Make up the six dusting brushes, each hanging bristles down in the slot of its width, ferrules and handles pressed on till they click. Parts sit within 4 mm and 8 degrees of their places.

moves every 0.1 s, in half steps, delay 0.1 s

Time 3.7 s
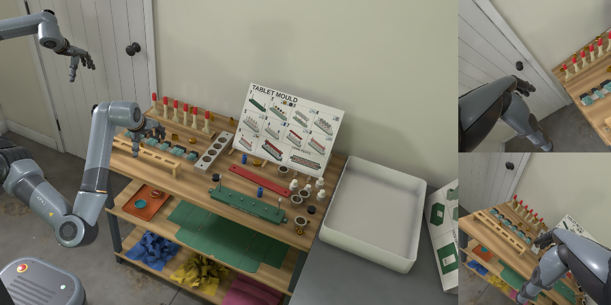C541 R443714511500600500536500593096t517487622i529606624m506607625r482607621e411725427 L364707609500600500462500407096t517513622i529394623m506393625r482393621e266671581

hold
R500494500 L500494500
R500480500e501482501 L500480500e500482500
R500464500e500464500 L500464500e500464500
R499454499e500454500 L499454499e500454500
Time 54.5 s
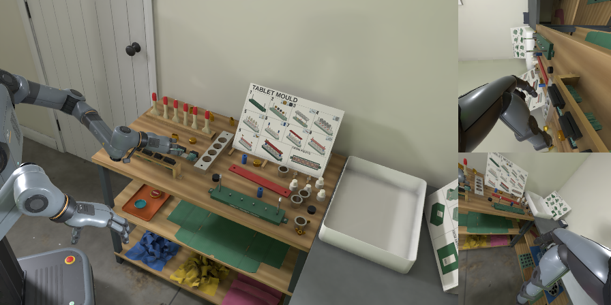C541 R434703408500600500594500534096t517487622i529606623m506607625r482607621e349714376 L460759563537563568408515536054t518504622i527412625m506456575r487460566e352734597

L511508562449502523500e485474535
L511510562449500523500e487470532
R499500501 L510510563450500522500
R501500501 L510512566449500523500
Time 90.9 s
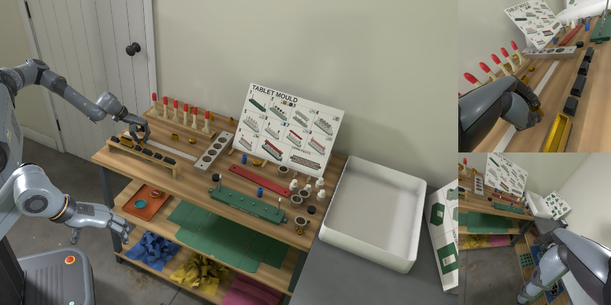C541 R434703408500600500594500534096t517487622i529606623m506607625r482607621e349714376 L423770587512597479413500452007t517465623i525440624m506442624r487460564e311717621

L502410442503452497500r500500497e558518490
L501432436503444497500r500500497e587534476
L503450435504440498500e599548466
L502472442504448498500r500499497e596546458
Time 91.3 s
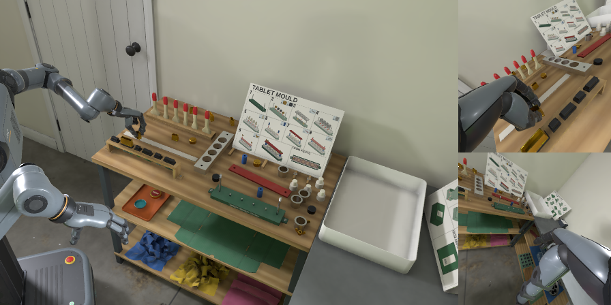C541 R434703408500600500594500534096t517487622i529606623m506607625r482607621e349714376 L423753576521597486436503424007t517465623i525440624m506442624r487460560e322720619

L501510463503468500500e557532468
L501536484
L498530496500496500500r500499499
hold
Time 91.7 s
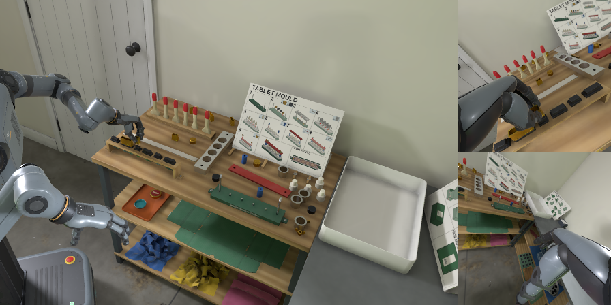C541 R434703407500600500594500534096t517487622i529606623m506607625r482607621e349714376 L423756569524597492452504412007t517465623i525440624m506442624r487459557e334727613

hold
hold
L500508500504504498500
L500518500507506498500
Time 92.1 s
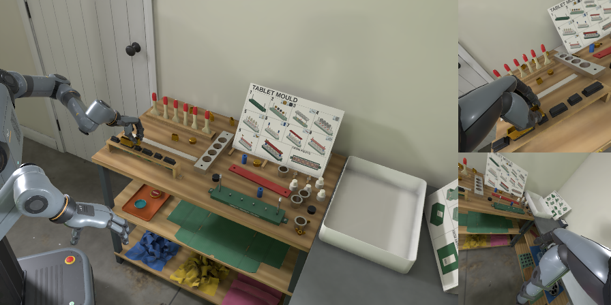C541 R434703408500600500594500534096t517487622i529606623m506607625r482607621e349714376 L423756569524597492453504412007t517465623i525440624m506442624r487458557e334728612

L500516500506504500500
L500510500
L500508500
L500508500
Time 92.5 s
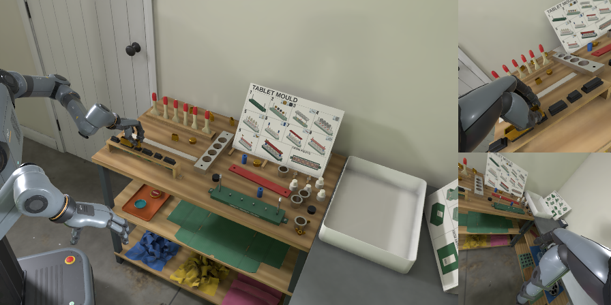C541 R434703408500600500594500534096t517487622i529606623m506607625r482607621e349714376 L423759570524597495450508414007t517465623i525440624m506442624r487458557e333728612

L500506500
L500506500
hold
hold
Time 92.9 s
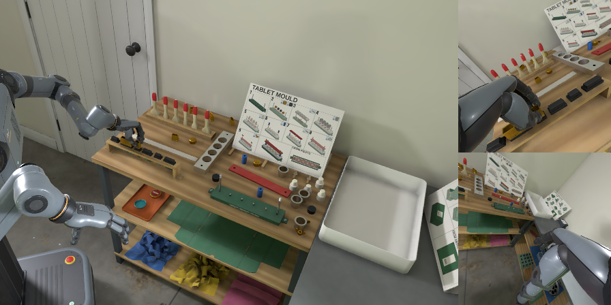C541 R434703408500600500594500534096t517487622i529606623m506607625r482607621e349714376 L423761570524597495450508414007t517465623i525440624m506442624r487458557e333729612

hold
L500506500
L500514500
L500518500
L497520500
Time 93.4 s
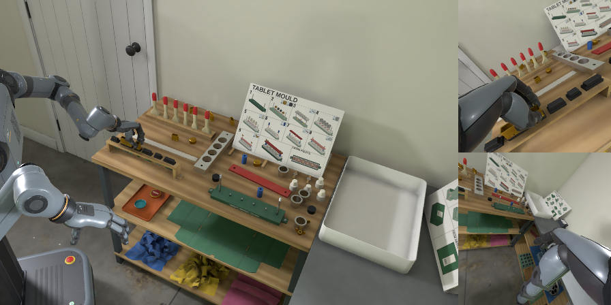C541 R434703408500600500594500534096t517487622i529606623m506607625r482607621e349714376 L423762569525597495450508414007t517465623i525440624m506442624r487458557e333729612

L499526501
L499530501
L499530501
hold
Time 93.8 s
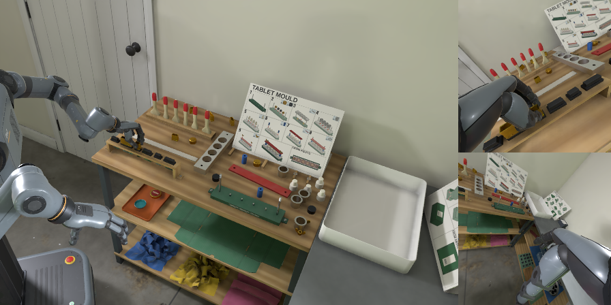C541 R434703407501600500594499534096t517487622i529606623m506607625r482607621e349714376 L423763569526596495451509414007t517464622i525440624m506442624r487458557e332730612

hold
L499516501t502482493i499510497m500510496
L499506501t499500500i500501500m500501500e503494503
L500502500t500501500i500499500m500499500
L500496500t500501500i500499500m500499500
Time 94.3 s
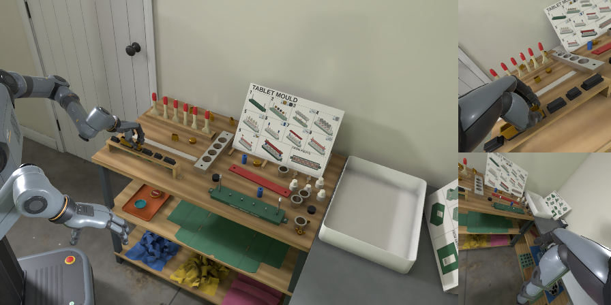C541 R434703407500600500594500534096t517487622i529606623m506607625r482607621e349714376 L423762570525597495450508414010t517466623i525439625m506441624r487458557e333729612

L500476500500500500500t500501500i500498500m500498500
L507454507t500502500i500498500m500498500
L531456534502498504500t500509500i501492500m500491500r500501504
L559474565502496510500t500511500i501490500m500489500r500501505e531470504
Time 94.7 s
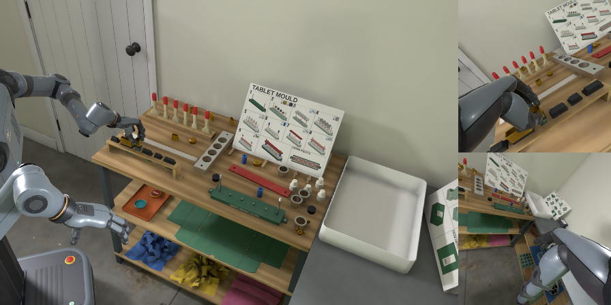C541 R434703407500600500594500534096t517487622i529606623m506607625r482607621e349714376 L424756571525597495450508414015t517469623i525436625m506438624r487458557e334728612

L579500586502494515500i501493500r500501505e540472498
L585518594502492518500t500504500m500496500r500500506e546476491
L585528597502494518500r500500505e552480485
L585532597504494517500e557484476
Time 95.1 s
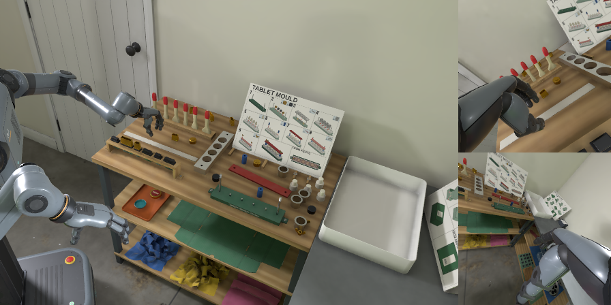C541 R434703408500600500594500534096t517487622i529606623m506607625r482607621e349714376 L441757589512599497454504411034t517478623i526428625m506428625r487459564e342722612

L578540590502494515500e561488469
L567550578502494513500e558492463
R500500500 L543556550502496507500e538502470
L519552520
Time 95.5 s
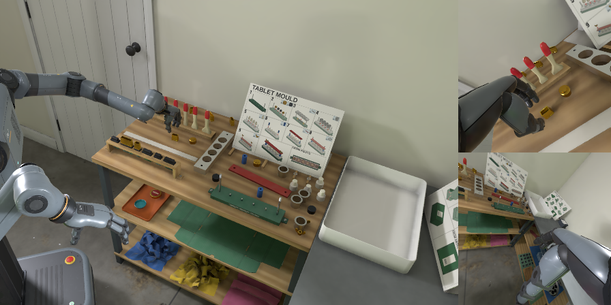C541 R434703408500600500594500534096t517487622i529606623m506607625r482607621e349714376 L457767606501600498457499410034t517479623i526428625m506428625r487459566e355719605

L503534506503500500500
hold
hold
hold
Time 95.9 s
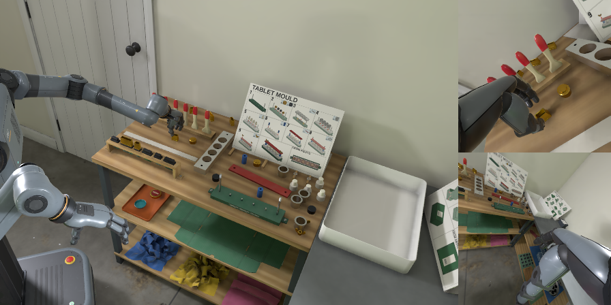C541 R434703408500600500594500534096t517487622i529606623m506607625r482607621e349714376 L458772608500600499458500409034t517479623i526428625m506428625r487459566e357721602

L497522500500494500500t500498501i500503500m500503500
L497538500500488497500t500496501i499505500m500505500
L499538499t500496500i499506500m500505500
L500524500t500494500i499506500m500505500
